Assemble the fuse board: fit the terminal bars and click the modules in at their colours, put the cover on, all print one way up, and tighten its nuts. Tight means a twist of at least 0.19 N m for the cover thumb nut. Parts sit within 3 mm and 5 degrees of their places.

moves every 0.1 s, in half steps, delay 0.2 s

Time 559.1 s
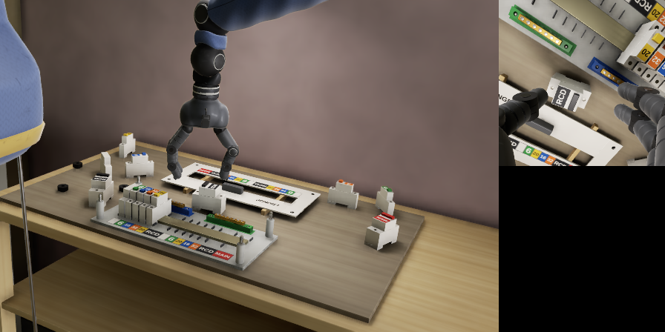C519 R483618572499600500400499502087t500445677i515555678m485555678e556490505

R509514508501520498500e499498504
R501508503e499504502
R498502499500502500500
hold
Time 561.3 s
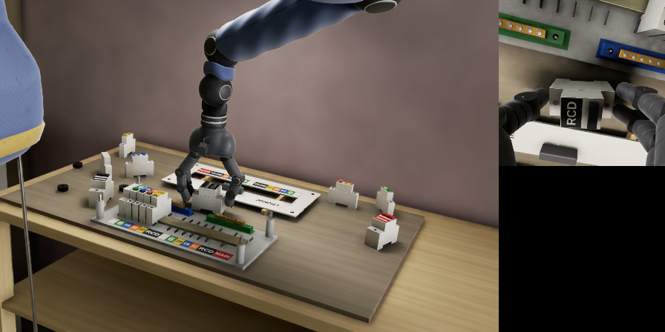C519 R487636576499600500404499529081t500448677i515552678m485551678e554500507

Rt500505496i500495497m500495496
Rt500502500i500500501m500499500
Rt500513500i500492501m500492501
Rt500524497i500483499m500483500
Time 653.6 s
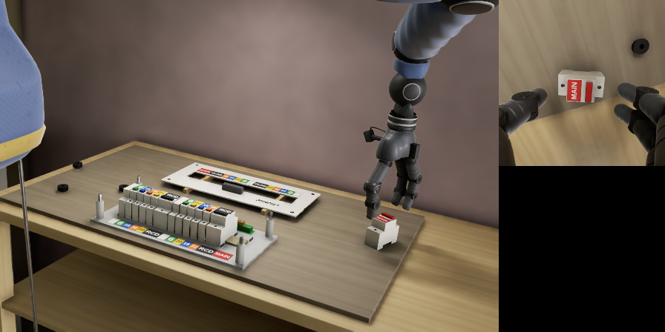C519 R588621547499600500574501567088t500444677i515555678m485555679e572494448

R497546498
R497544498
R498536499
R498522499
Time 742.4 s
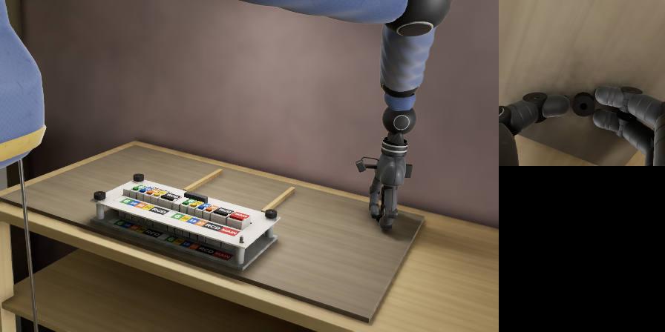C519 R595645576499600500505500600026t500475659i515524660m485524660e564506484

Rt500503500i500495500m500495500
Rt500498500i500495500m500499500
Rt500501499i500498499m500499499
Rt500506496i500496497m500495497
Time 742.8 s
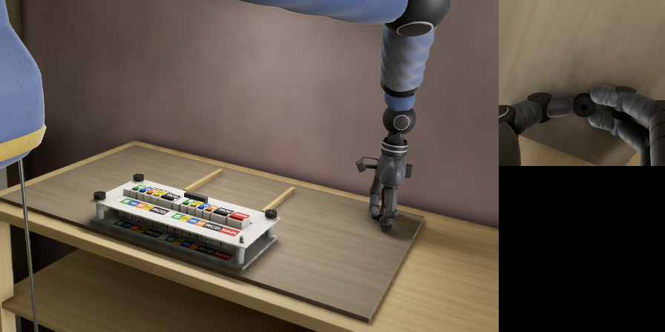C519 R595645576499600500505500600017t500479659i515519660m485519660e564506484

Rt500511494i500494496m500493496
Rt500507496i500496497m500495497
Rt500507497i500494497m500493497
Ri500494498
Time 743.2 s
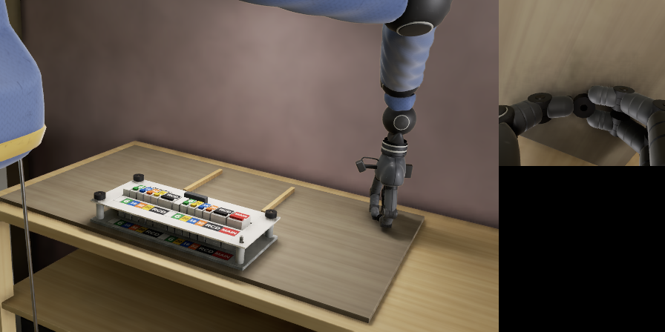C519 R595645576499600500505500600013t500481657i515516659m485517659e564506484

hold
Rt500507497
Ri500494497m500492497
Rt500508497
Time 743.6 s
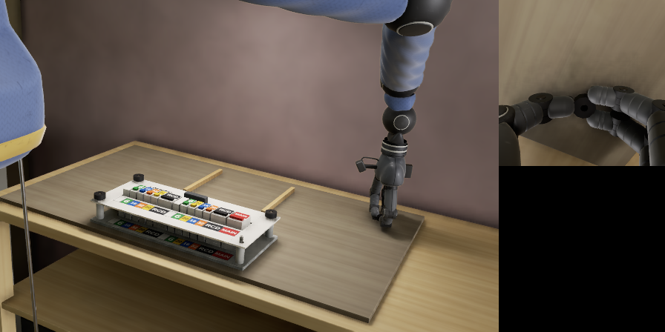C519 R595645576499600500505500600013t500481657i515516660m485517659e564506484

R498492499i500493497
R498488499t500508496
R496482499
R495472497t500509496m500491496
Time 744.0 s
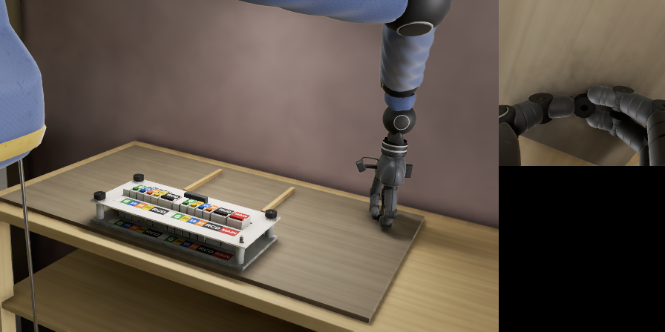C519 R595644576499600500505500600013t500481658i515516659m485517660e564506484

R488454489500492500500
R474438481500482500500e509462475
R451434465500466500500
R430438451500450500500t500509495i500492496
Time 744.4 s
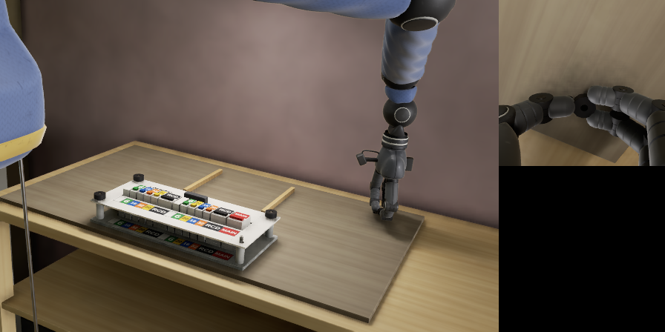C519 R594639576500600500502500600012t500481658i515515660m485517660e566503481

R416452442499438502500t500510495m500490495
R411464438499434502500
R409478434499432502500
R407490433497430501500e507488454
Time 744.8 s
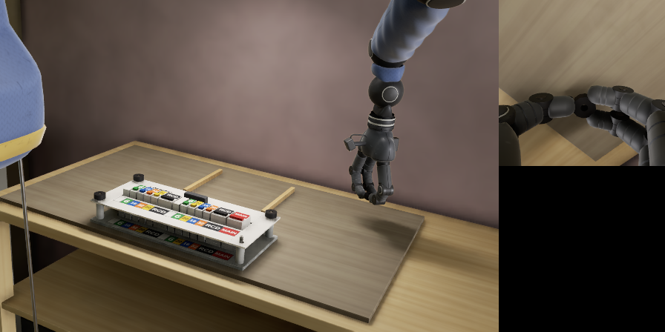C519 R580626566500600501467499595012t500481658i515515660m485517660e570493467

R405496434497430501500e506490458
R405496434498430503500e504494462
R407498433498430503500e504498462
R407500431499430502500e503500463
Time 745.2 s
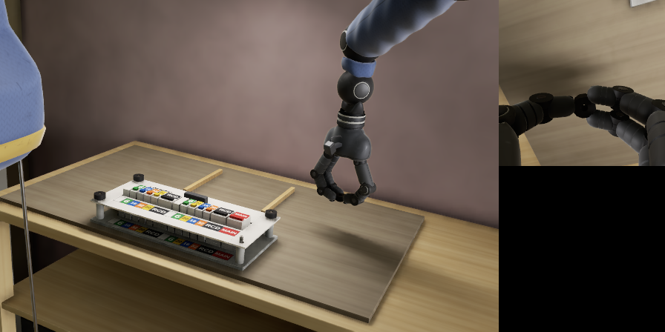C519 R563623553501600501429500570012t500481658i515515660m485517660e572490454

R407498433499432502500
R406496435499432502500
R405498434499430502500
R407498433499430502500e501506481
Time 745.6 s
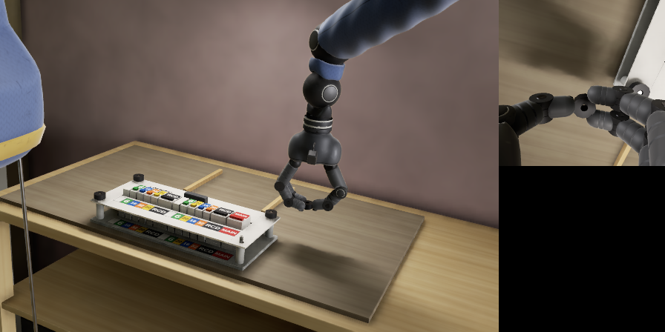C519 R540623537500600501402500518012t500481658i515515660m485517660e572489445

R409498434497432501500
R410498437499434502500e502522482
R420502444499442502500e501528481
R437504453499454502500e499518490
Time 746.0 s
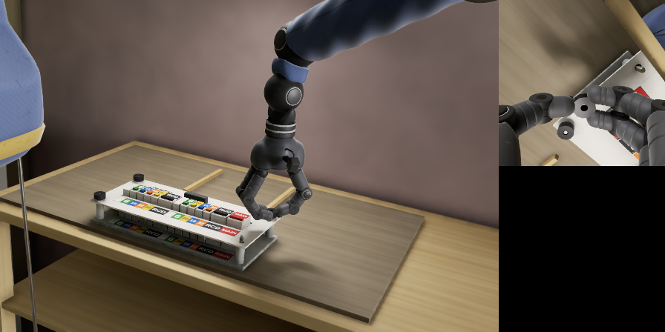C519 R520623522500600500406501465012t500481658i515515659m485517660e573490441

R460508471499472502500
R478514486499486502500
R490508493
hold
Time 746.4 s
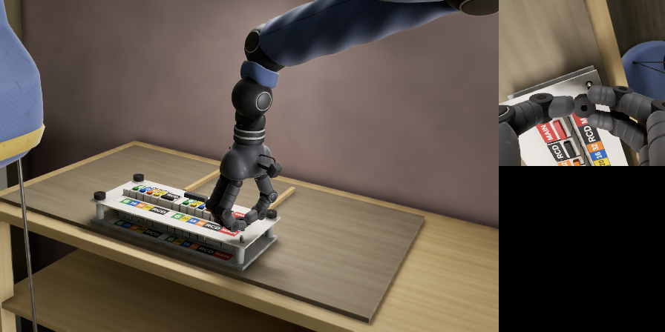C519 R507625513500600500424500434012t500481658i515515659m485517660e573494441

hold
R504498493
R511498488
R509498487
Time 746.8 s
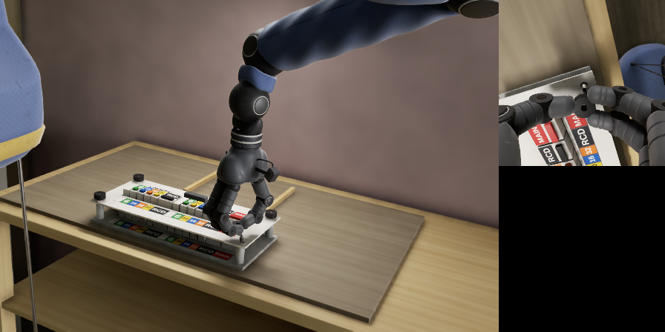C519 R506626512499600500426499433012t500481658i515515659m485517660e573494441

R504500491
R501502496
R498504499
R497506501
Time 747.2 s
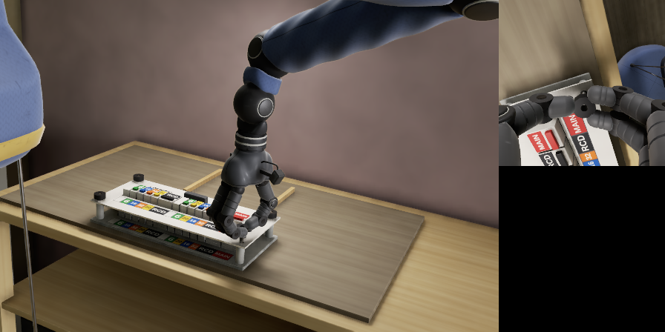C519 R508626510499600500426499433012t500481658i515515659m485517660e573495437

R497508501
R498504499
hold
hold
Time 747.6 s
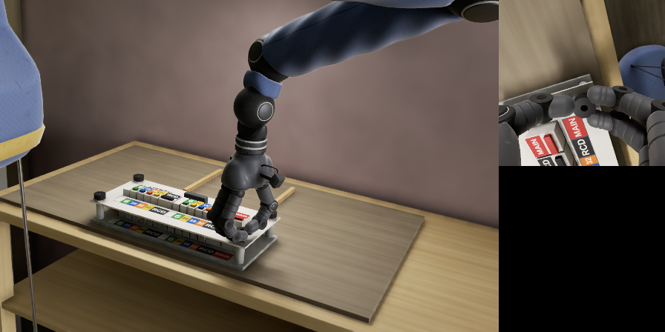C519 R508628510499600500426499433012t500481658i515515659m485517659e573495437

R498506499
R498510499501506498500
R497508498501538498500
R497502498500574500500e499502494
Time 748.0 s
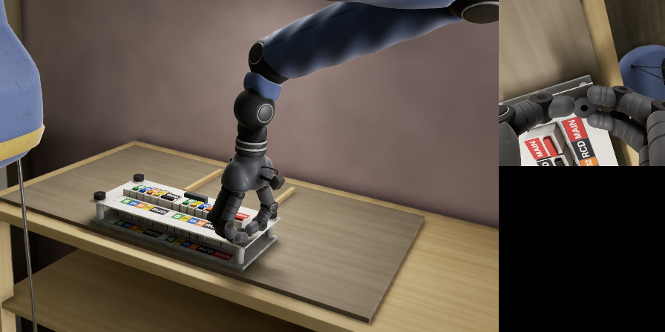C519 R508629509499600500426499433012t500481658i515515659m485517659e573496437

R499498497500590500500
R499498497500594500500
R498498499500570500500
R498498499500532500500
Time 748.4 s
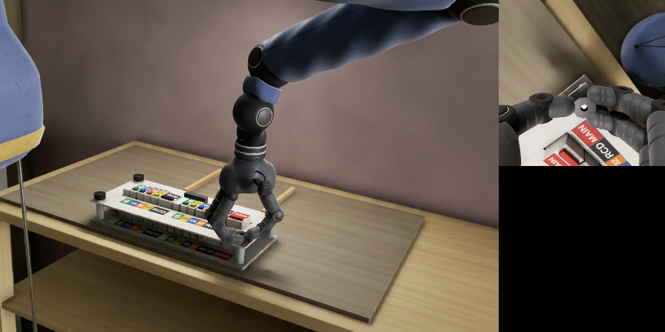C519 R508631509500600500404500473012t500481658i515515659m485517659e573497437

hold
hold
R497496501t500507497i500494497m500492496
R494494501t500502499i500498499m500498499
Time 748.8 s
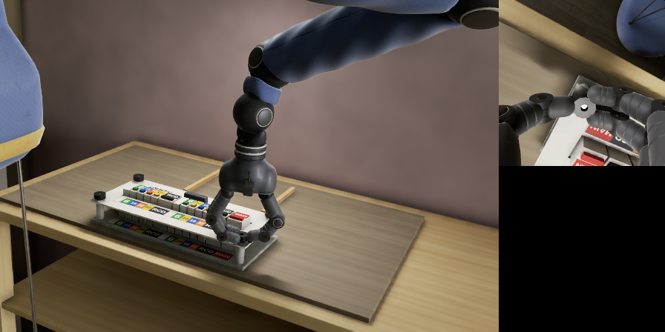C519 R508631509499600500400499505012t500481658i515515659m485517659e573497436

Rt500499500i500501500m500501500
Rt500498499i500502500m500502500
Rt500497500i500503500m500503500
R496494499t500496500i500505500m500504500e498492499
R496482499t500494501i500508500m500506500
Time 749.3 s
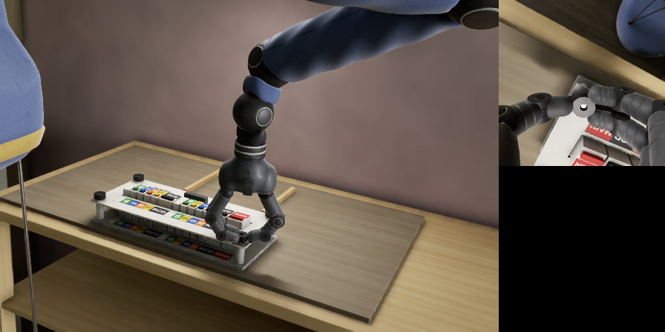C519 R508630509499600500400499505016t500479658i515517660m485518660e573497437

R494472501t500497500
R484476499i500504500
R472486498i500501500
R476502501
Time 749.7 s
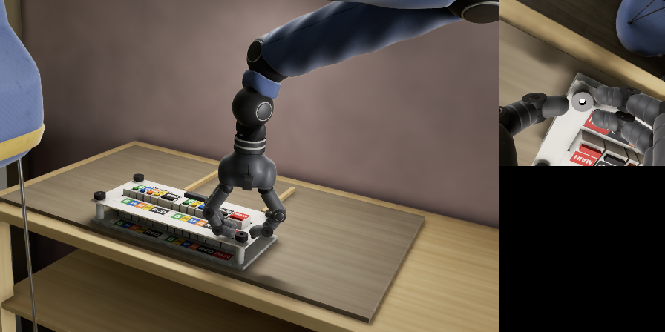C519 R507627509499600500400499505027t500474659i515524660m485523660e573495437

R485514497
R483510482500496500500
R474504471500492500500
R466504489500492500500t500500502
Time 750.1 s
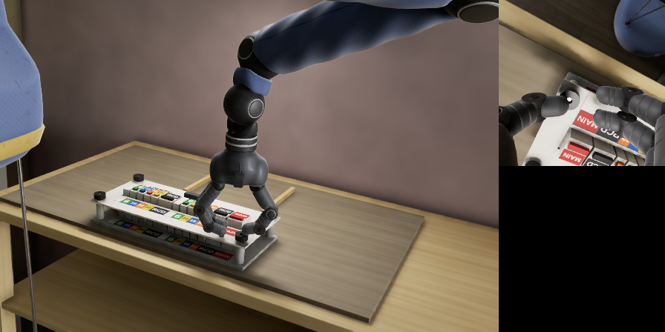C519 R503627509500600500400500505028t500474657i515525660m485525660e573496441

R466504518500492500500
R493504536499492502500
R521504533499492502500t500500503e502494497
R535504502501492503500e502492453
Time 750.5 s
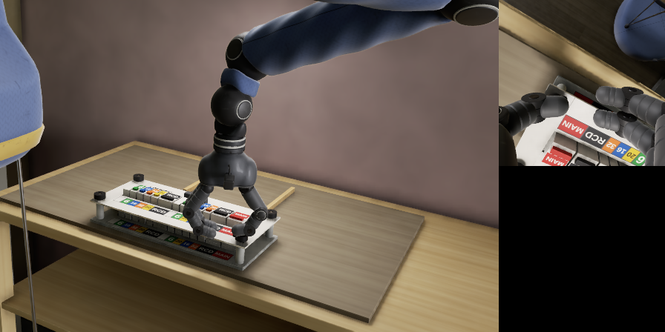C519 R498628507500600500400500500028t500474657i515525660m485525660e572497446

R532502471502492501500
R504502455500492500500t500495504
R475504462500492500500t500494505
R461504491499492502500t500494504
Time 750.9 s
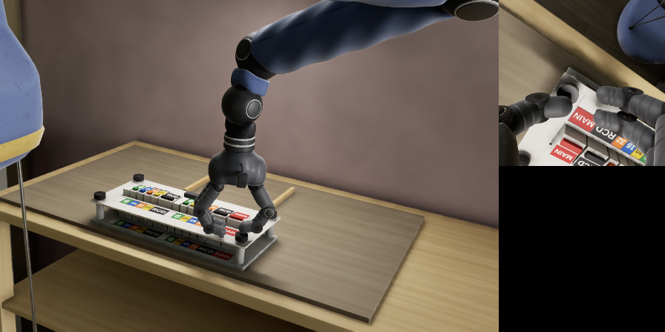C519 R504628510500600500400500493024t500478657i515525660m485525660e573496441

R462506520499492502500t500496504
R490506537499492502500
R522506532499492502500
R536506500501492503500
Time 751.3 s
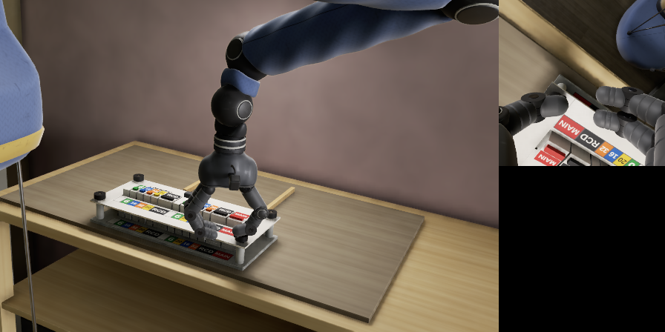C519 R498627507501600500401501487029t500473658i515525660m485525660e572497445

R530506470501492503500
R504506455499492502500t500495504e502502446
R475506459499492502500e498502482
R461506491499492502500t500496504
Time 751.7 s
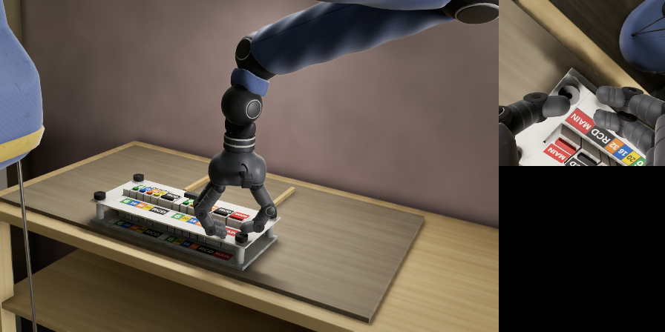C519 R504628509500600500402501480027t500475658i515525660m485525660e573497440

R462508520499492502500
R489508534499492502500
R521506531499492502500t500499503
R535506502498490503500t500498503
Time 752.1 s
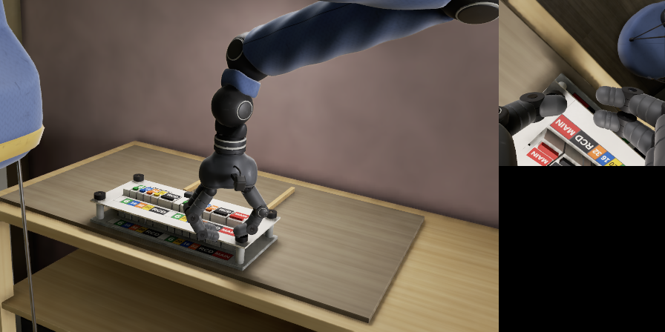C519 R498628507501600500403501474031t500472659i515525660m485525660e573496445

R532506471499490504500
R506506456501492503500
R476506460500492500500
R459506489499492502500e498502525
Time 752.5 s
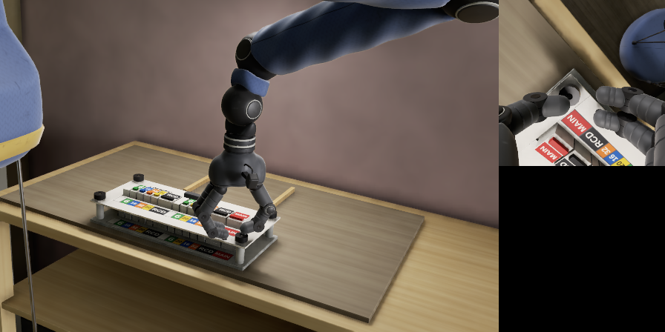C519 R504628508500600500405500468027t500475659i515525660m485525660e573496439

R462508520499492502500
R489508534499492502500
R521506531498492503500
R535506502498492503500t500498503
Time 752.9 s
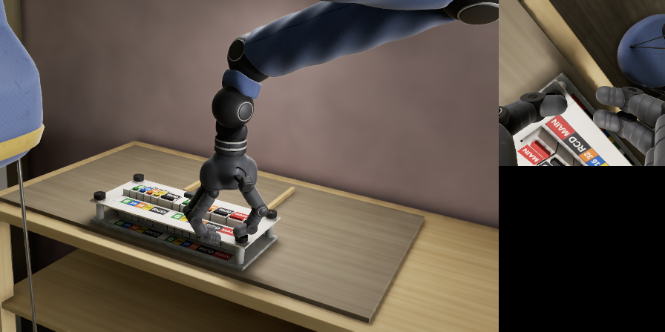C519 R499628506501600501407501462030t500472659i515525660m485525660e573496443

R533506472499492502500
R506506456499492502500
R476506460499492502500
R461506491499492502500t500497503e499502523
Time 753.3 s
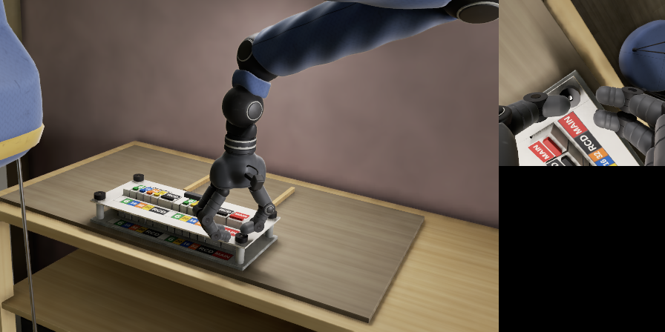C519 R504628508500600500410500457027t500475658i515525660m485525660e573496438

R462508520499492502500
R488506535499492502500
R519506532499490502500t500499503
R537506503499490502500
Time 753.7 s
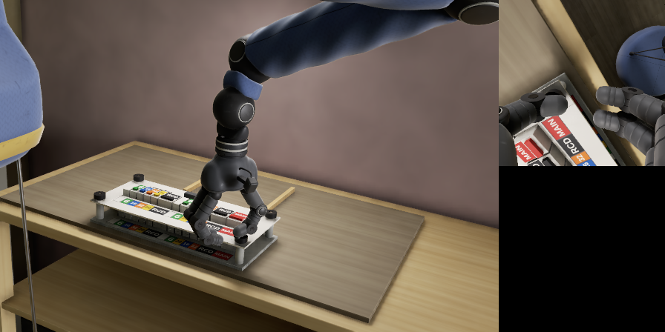C519 R499628505501600501413501451029t500473659i515525660m485525660e573496442

R535504473499492502500t500495504
R507504457499492502500t500494504
R476506460499492502500t500494504
R462506489497492501500t500496503
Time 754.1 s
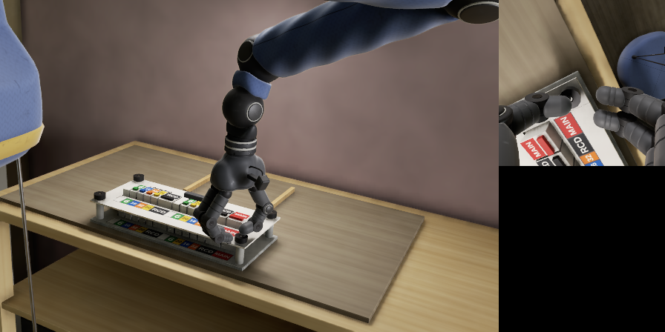C519 R505628507500600500416501445026t500476658i515525660m485525660e573496437

R463508519497492501500e500500558
R488508535499492502500
R518506534499492502500t500499503
R535506502498492503500t500497504
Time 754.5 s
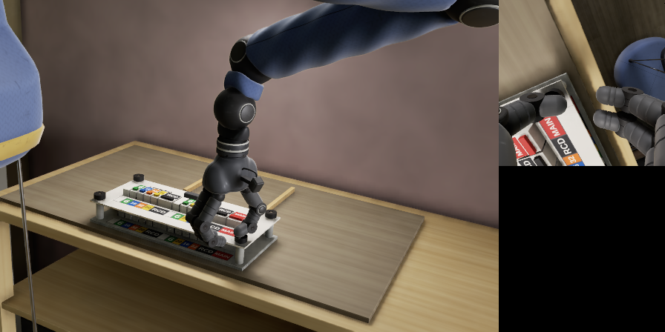C519 R500628504501600501420501440030t500472658i515525660m485525660e573497441

R535504473499492502500
R509498461499492502500
R483492472499492502500t500495504
R496490509
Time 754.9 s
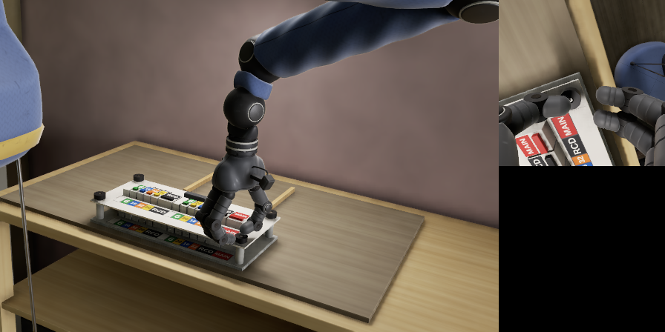C519 R505628506500600501424501436027t500475658i515525660m485525660e573496435

R522490546e498488521
R519498539t500501498
R506508513t500503497
R498514496
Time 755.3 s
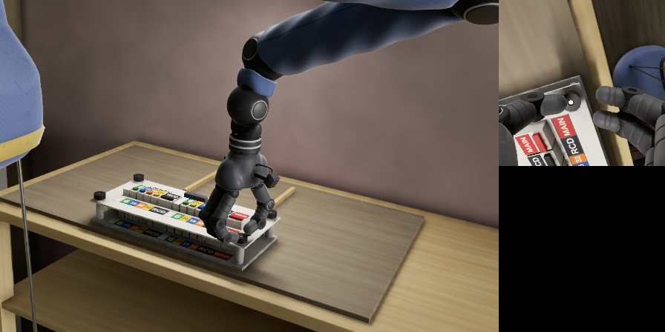C519 R506627507500600500426500433032t500471662i515525660m485525660e573495436

R498516496
R498510499t500501499
hold
hold
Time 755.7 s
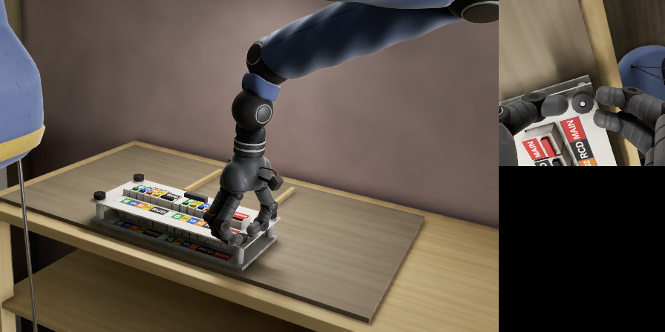C519 R508630509500600500426500433029t500473659i515525660m485525660e573496438

hold
Rt500504500i500496500m500496500
R498498499m500495500
Rt500504500i500496500
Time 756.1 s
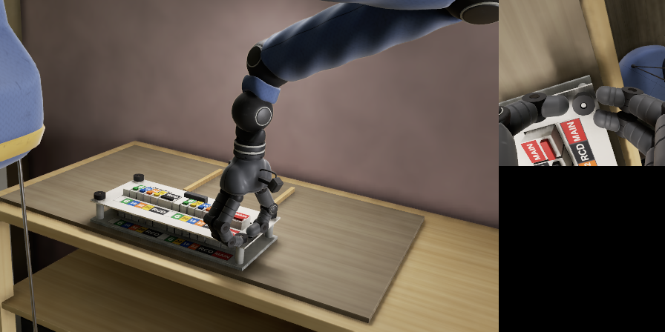C519 R508630509500600500426500433028t500474658i515525660m485525660e573496438

Rt500503500i500496500m500495500
Rt500503500i500496500m500495500
Rt500503500i500496500
Rt500498500i500495500m500501500
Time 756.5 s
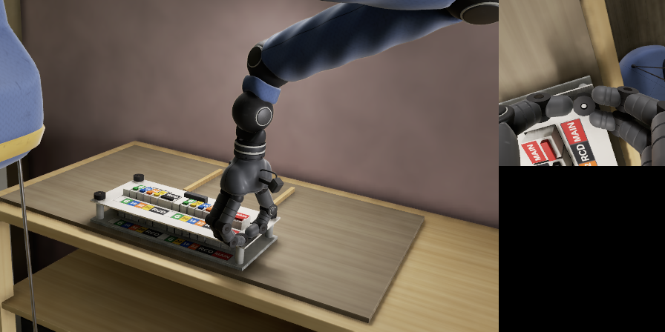C519 R508630509500600500426500433018t500479659i515520660m485519660e573496438

R497498501500502500500t500502498i500498499m500497498
R497498501500520500500t500510494i500494496m500491495
R497498501500540500500t500516491i500489493m500486493
R497498501500548500500t500517490i500487493m500484492
R497496501501548498500
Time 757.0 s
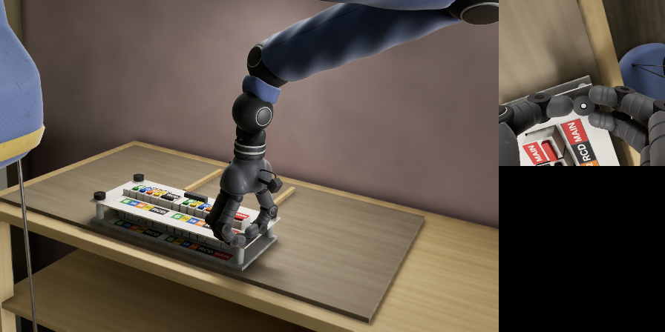C519 R508630509499600500422500438015t500480658i515517660m485518660e573496438

R497496501501548498500t500516491e497498498
R497498501500550500500
R497498501500550500500
R497498501501550498500
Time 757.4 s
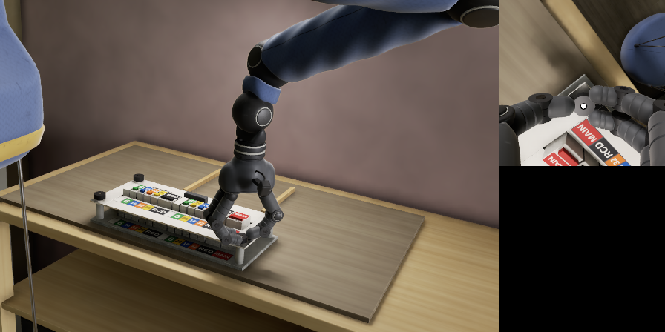C519 R508630509500600500405500469014t500481658i515517660m485519660e573497437

R497498501499552497500
R497498501498548499500
R498498503500530500500
R499498504501512498500m500481490
